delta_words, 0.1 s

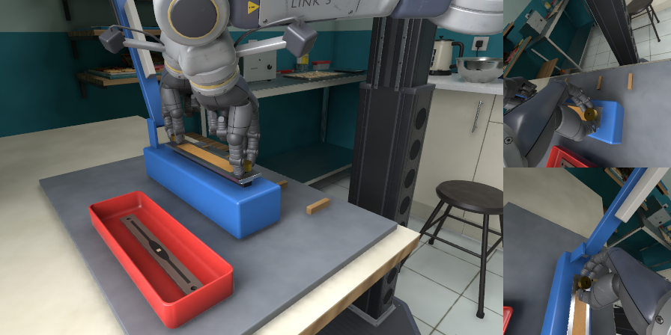R -145 171 595, 0 100 -1, -36 1 93, 24, tips 15 27 124, 24 66 125, 6 65 125, -10 43 56, -22 42 51. L -17 171 443, 0 100 0, -22 0 -98, 24, tips 16 -27 125, 24 -66 125, 6 -67 125, -10 -43 56, -22 -42 51. Base. Camera 286, -1 38 93, 100 1 0

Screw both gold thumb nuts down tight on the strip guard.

R right 2 up 1 ccw 27 open 5t500498500i500502500m500502500r500499500l501499500 L right 2 ccw 27 open 6t500503500i500497500m500498500r500501504l500501503 B500500500
